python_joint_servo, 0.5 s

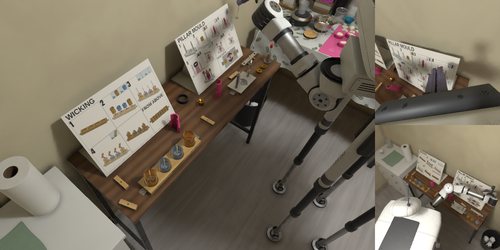R joints 28 115 99 75 115 107 -106, 656 -506 312, 79 17 -58, 21 -98 1, 1. Torso joints 631. Base. Camera 528 782 961, 18 -58 -79, -96 -30 0
arm.servo_j([0.484, 2.014, 1.736, 1.317, 2.001, 1.863, -1.845])
arm.gripper.move(0.001)
torso.move(0.631)
base.move(0.000, 0.000, 0.000)

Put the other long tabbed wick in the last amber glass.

arm.servo_j([0.102, 2.084, 1.600, 1.756, 1.918, 1.881, -1.963])
arm.gripper.move(0.000)
